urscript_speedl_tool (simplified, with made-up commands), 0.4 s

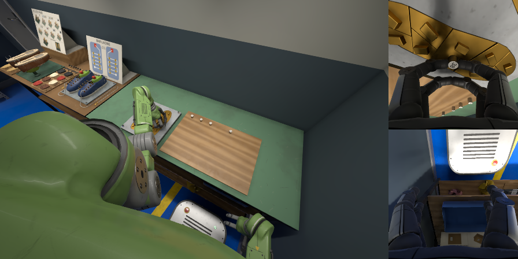R 240 849 -18, 0 100 0, -89 0 46, 126, tips 18 -74 147, 18 74 147, -18 74 147, -18 -74 147. L -205 687 535, 26 96 -1, 1 1 100, 12, tips 18 14 130, 18 -15 130, -18 -7 131, -18 5 131. Base. Head 27 54. Camera 1535, 0 81 58, 100 0 0

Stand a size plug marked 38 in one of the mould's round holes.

right: speedl(in_tool([0.000, 0.000, 0.000, 0.00, 0.00, 0.00]), a=5)
right: rq_move(0)
right: set_thumb([0.000, 0.000, 0.000])
right: set_index([0.000, 0.000, 0.000])
right: set_middle([0.000, 0.000, 0.000])
right: set_ring([0.000, 0.000, 0.000])
left: speedl(in_tool([0.002, 0.000, 0.011, 0.00, 0.00, 0.00]), a=5)
left: rq_move(255)
left: set_thumb([0.000, 0.002, 0.002])
left: set_index([0.000, 0.000, 0.000])
left: set_middle([0.000, -0.002, 0.004])
left: set_ring([0.000, 0.003, 0.004])
set_base([0.000, 0.000, 0.000])
set_head([0.00, 0.00])
